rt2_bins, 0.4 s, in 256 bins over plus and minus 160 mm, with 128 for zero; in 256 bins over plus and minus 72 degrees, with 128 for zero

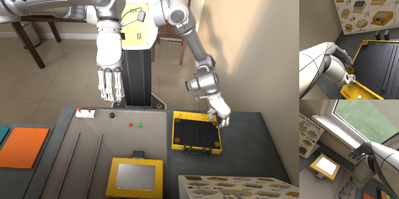R 562 38 442, 0 0 -100, 100 0 0, 104, tips 9 -10 133, 25 112 135, 7 113 135, -11 113 131. L 454 454 74, 1 -1 -100, -67 -74 0, 26, tips 15 -30 134, 26 -72 135, 7 -71 136, -11 -43 71. Base. Camera 949 150 836, -64 -3 -77, -4 100 0

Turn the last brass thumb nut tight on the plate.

0 128 128 128 128 128 128 0 128 128 128 128 128 128 128 128 128 128 128 128 127 128 125 128 128 130 245 128 126 128 128 132 128 128 130 127 128 128 128 128 128 128
